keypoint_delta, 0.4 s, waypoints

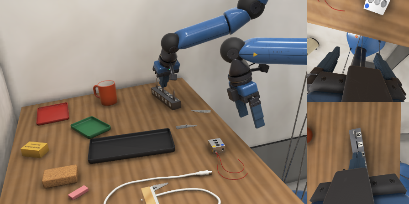R -17 550 1448, -20 87 46, 92 0 40, 1. L 246 533 1030, 22 98 -5, -24 10 97, 94. Base. Camera 628, -4 40 92, 99 11 0

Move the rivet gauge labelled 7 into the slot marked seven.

R498465505504500501496500498 L500500500 B500500500
